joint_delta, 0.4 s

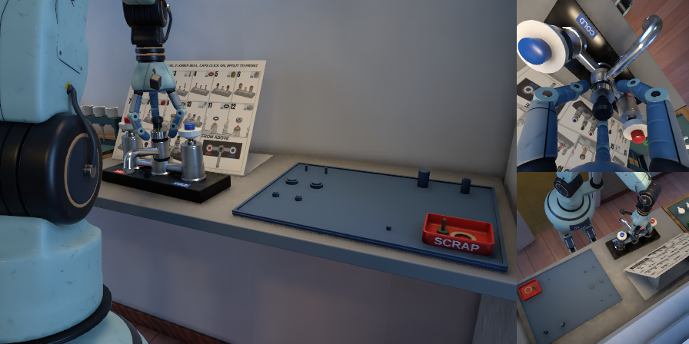R joints -28 5 109 -6 56 -76, 357 191 127, 0 0 -100, -29 96 1, 46, tips 0 -31 146, 27 16 146, -27 16 147. Torso joints 193. Base. Camera -257 -404 308, 83 46 -32, 48 -88 -2

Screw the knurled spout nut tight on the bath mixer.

R498499502496498027501t500499500i500500500m500500500 B500500500
